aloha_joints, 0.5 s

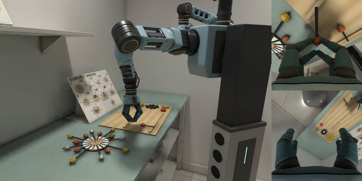R joints 114 10 -77 99 116 -102 5, 322 40 443, 0 0 -100, 0 100 0, 112, tips 19 -66 131, 19 66 131, -19 66 131, -19 -66 131. L joints 68 110 -113 132 -111 61 -59, 185 407 78, -16 -2 -99, 9 -100 0, 16, tips 19 16 130, 19 -16 131, -19 -6 127, -19 5 127. Torso joints 764. Base. Camera -693 732 464, 91 -35 -24, -36 -93 1
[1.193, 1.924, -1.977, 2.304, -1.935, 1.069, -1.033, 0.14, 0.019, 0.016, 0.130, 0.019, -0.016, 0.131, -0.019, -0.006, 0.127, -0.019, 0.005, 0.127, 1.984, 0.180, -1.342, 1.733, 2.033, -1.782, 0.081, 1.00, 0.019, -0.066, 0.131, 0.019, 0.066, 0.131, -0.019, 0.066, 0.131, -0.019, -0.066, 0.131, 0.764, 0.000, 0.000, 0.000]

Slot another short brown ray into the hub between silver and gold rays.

[1.245, 2.230, -2.160, 2.046, -1.657, 0.844, -0.804, 0.01, 0.019, 0.004, 0.126, 0.019, 0.003, 0.123, -0.019, 0.003, 0.123, -0.019, -0.004, 0.123, 1.985, 0.179, -1.341, 1.730, 2.033, -1.784, 0.079, 1.00, 0.019, -0.066, 0.131, 0.019, 0.066, 0.131, -0.019, 0.066, 0.131, -0.019, -0.066, 0.131, 0.763, 0.000, 0.000, 0.000]
